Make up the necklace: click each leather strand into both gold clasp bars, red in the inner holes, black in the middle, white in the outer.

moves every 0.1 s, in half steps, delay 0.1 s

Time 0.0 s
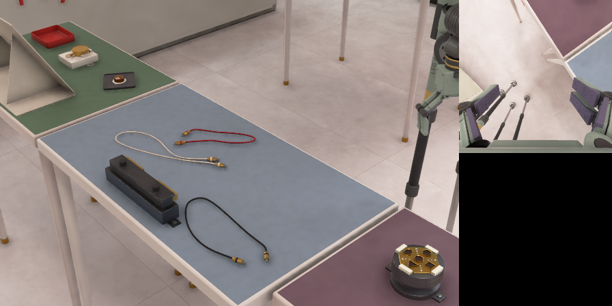C533 R620693563501599490400501495120e703654594

hold
B503500500
B512499500
B524498500
B536498500
B545497500
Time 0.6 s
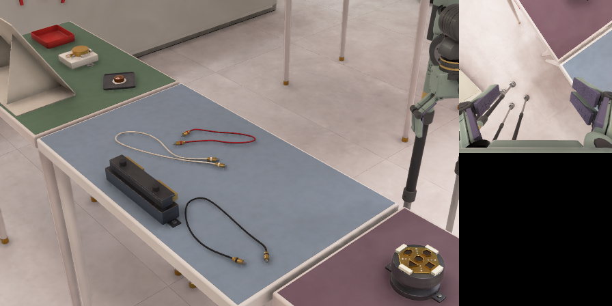C533 R614693559501599490400500495120e699654591

B554497500
B559496500
B564496500
B565496500
B564496500
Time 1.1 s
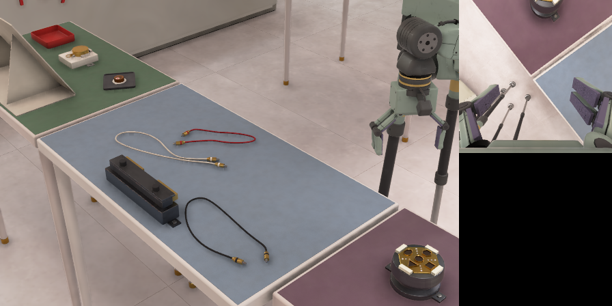C533 R588693542501599490400501495120e674654575

B561496500
B556496500
B550497500
B540497500
B530498500
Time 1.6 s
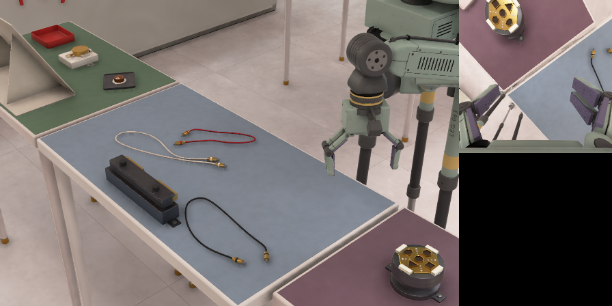C533 R560693524501600490400501495120e643654555

B519499500
hold
hold
hold
hold
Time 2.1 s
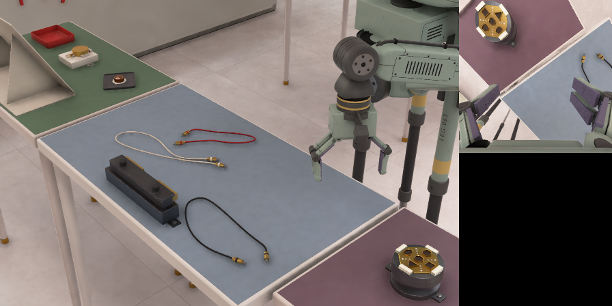C533 R556693522501599490400501495120e640654553

hold
hold
hold
R498500500498498502500
R496500500493494505500
R494500501483484510500
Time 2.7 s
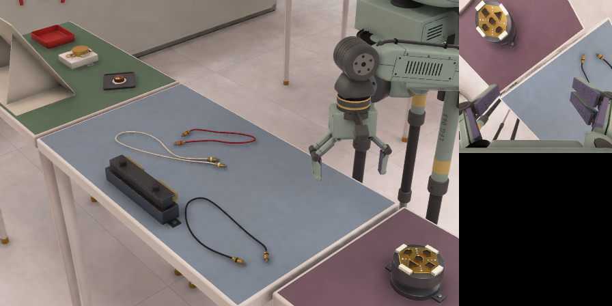C533 R556693521501599490400500494120e640654553

R488500499474472517495
R478502499465456530500e534496532
R471502496463442543489e535512526
R463502495470432552500e526522511
R457502491483426559492e512516501
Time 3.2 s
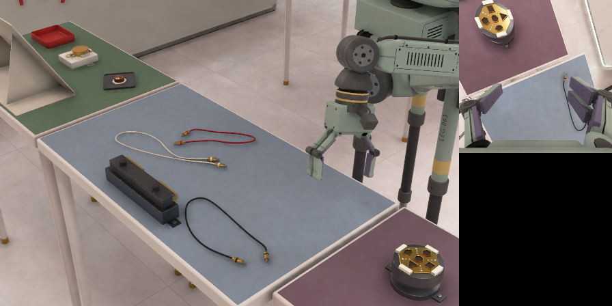C533 R551694521487592463410473465110e647655559

R454500490499426559500e493506491
R454500490513424557487e481504480
R454502490521424554500e471502473
R454500488525426553487e469500474
R452500488527424553500e466502472
